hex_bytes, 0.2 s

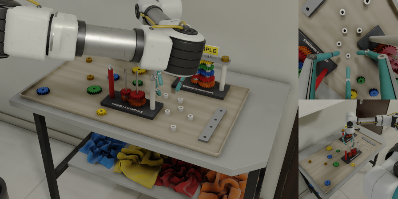R 61 693 1119, 0 100 0, -99 0 12, 65, tips 0 -39 199, 34 19 199, -34 19 199. Base. Camera 739, 0 55 83, 100 0 0

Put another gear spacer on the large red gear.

8007FD82F800800800A9D80083E8007CA7E37FF8457D47FF800800800
